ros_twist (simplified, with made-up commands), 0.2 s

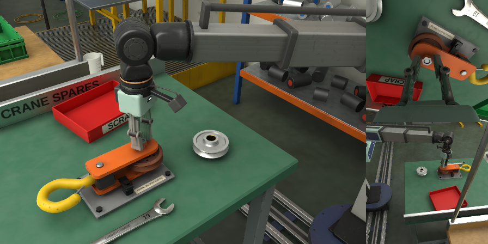R 780 -330 99, 0 0 -100, 88 47 0, 28. Base. Camera 1075 203 581, -49 -64 -59, -79 61 0

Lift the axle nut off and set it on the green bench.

twist: {linear: {x: 0.000, y: 0.000, z: 0.000}, angular: {x: 0.00, y: 0.00, z: -2.02}}
gripper: {position: 0.028}
cmd_vel: {linear: {x: 0.000, y: 0.000}, angular: {z: 0.00}}
